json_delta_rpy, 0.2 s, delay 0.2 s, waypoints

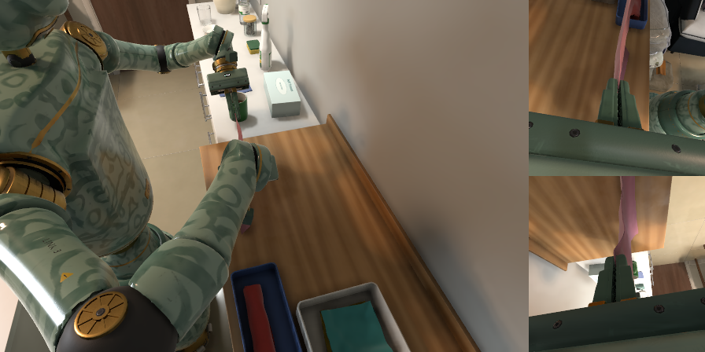R 422 -112 239, 11 56 -82, -99 3 -11, 2. L 419 124 235, 5 -78 -63, -100 -1 -6, 2. Base. Camera 371 -551 767, 12 63 -77, 98 -20 -1

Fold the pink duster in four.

{"right": {"position": {"x": 17.7, "y": 0.8, "z": -5.3}, "rotation": {"roll": 1.4, "pitch": 1.3, "yaw": -1.0}, "grip": 0.00}, "left": {"position": {"x": 17.9, "y": 0.4, "z": -6.2}, "rotation": {"roll": 1.6, "pitch": -2.3, "yaw": -1.5}, "grip": 0.03}, "base": {"forward": 0.2, "left": -0.2, "turn_left": 0.0}}
